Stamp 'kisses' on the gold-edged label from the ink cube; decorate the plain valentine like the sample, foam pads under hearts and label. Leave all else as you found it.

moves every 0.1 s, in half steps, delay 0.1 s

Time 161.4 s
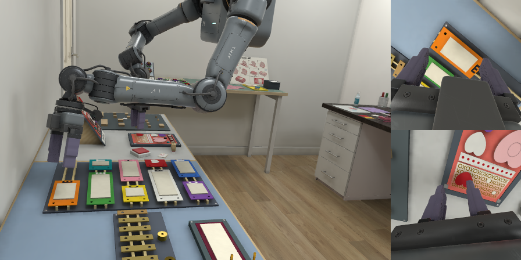C516 R445602601500600500569500428038e435508668 L422589455495595468433521572094e513543494

R428496565500514500500e508466561
R419500573500518500500e510466559
R417500575500518500500e514470555
R419500575500516500500
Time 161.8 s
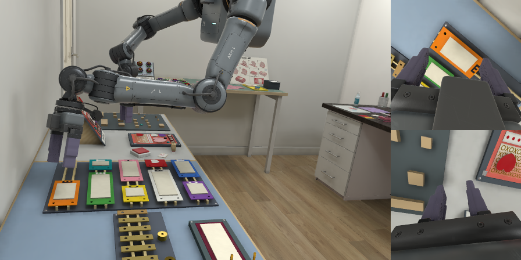C516 R431601614500600500562500421038e436501681 L422589455495595468433521572094e513543494

R419500575500518500500
R419500575500518500500
R419500575500516500500
R419500575500516500500
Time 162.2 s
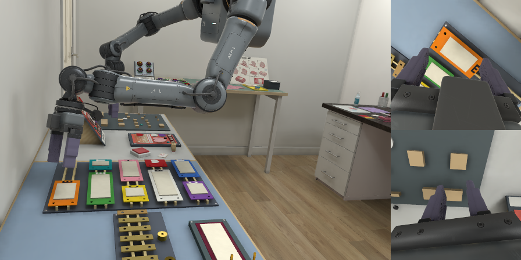C516 R411601633500600500549500413038e440496690 L422589455495595468433521572094e513543494

R419498573500518500500
R419500575500518502500e496486502
R419500575500518502500
R425504567500516500500
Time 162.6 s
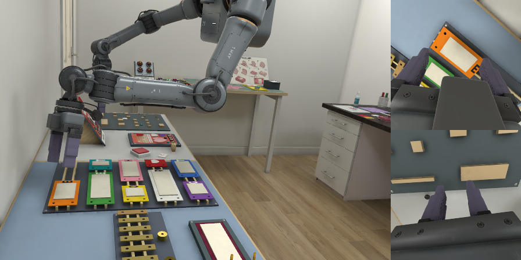C516 R393601650500600500537500407038e440493692 L422589455495595468433521572094e513543494

R436514558500514500500
R453518543502510500500
R470514528502506500500
R485508515500504502500
